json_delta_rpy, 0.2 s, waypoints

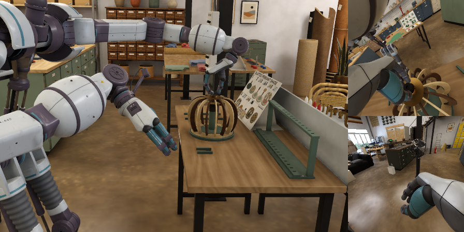R 607 -225 1063, 53 26 -81, 44 -90 0, 15, tips 21 40 154, 33 75 155, 9 75 155. L 650 597 1054, 0 -1 -100, 91 42 0, 21, tips 22 -34 154, 35 -78 155, 9 -72 154. Base. Camera 827 -1150 1437, -20 94 -29, 98 22 2

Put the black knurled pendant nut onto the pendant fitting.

{"right": {"position": {"x": 0.1, "y": 0.3, "z": 0.0}, "thumb": {"thumb_x": 0.1, "thumb_y": -0.4, "thumb_z": -0.2}, "index": {"index_x": 0.0, "index_y": -0.1, "index_z": 0.0}}, "left": {"position": {"x": -0.5, "y": 0.8, "z": -1.6}, "rotation": {"roll": 0.1, "pitch": 0.1, "yaw": 0.1}, "thumb": {"thumb_x": -0.1, "thumb_y": -0.7, "thumb_z": -0.2}, "index": {"index_x": 0.0, "index_y": -1.0, "index_z": 0.0}, "middle": {"middle_x": 0.0, "middle_y": -2.0, "middle_z": 0.0}}, "base": {"forward": 0.0, "left": -0.1, "turn_left": 0.0}}
